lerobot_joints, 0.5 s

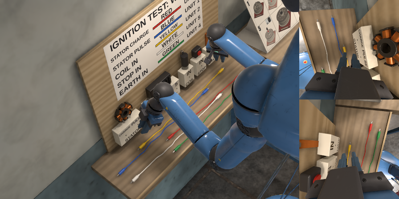R joints 0 19 90 -18 -100 67, 579 -278 974, 15 -30 -94, -94 -32 -5, 18. L joints -9 14 96 -21 -93 74, 583 213 977, 32 31 -90, 90 -39 19, 17. Torso joints 780. Base. Camera -299 869 2397, 51 -41 -75, -73 -67 -12
{"right_j1.pos": -0.5, "right_j2.pos": 19.2, "right_j3.pos": 90.4, "right_j4.pos": -17.6, "right_j5.pos": -100.2, "right_j6.pos": 67.5, "right_grip.pos": 19, "left_j1.pos": -9.4, "left_j2.pos": 14.4, "left_j3.pos": 95.8, "left_j4.pos": -21.0, "left_j5.pos": -93.4, "left_j6.pos": 73.8, "left_grip.pos": 19, "t1.pos": 780.0, "forward.pos": 0.0, "left.pos": 0.0, "turn_left.pos": 0.0}

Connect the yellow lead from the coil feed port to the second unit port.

{"right_j1.pos": 1.2, "right_j2.pos": 23.9, "right_j3.pos": 76.0, "right_j4.pos": -16.5, "right_j5.pos": -97.3, "right_j6.pos": 82.7, "right_grip.pos": 19, "left_j1.pos": -6.8, "left_j2.pos": 22.0, "left_j3.pos": 78.7, "left_j4.pos": -17.6, "left_j5.pos": -97.2, "left_j6.pos": 90.0, "left_grip.pos": 19, "t1.pos": 780.0, "forward.pos": 0.1, "left.pos": 0.0, "turn_left.pos": 0.0}
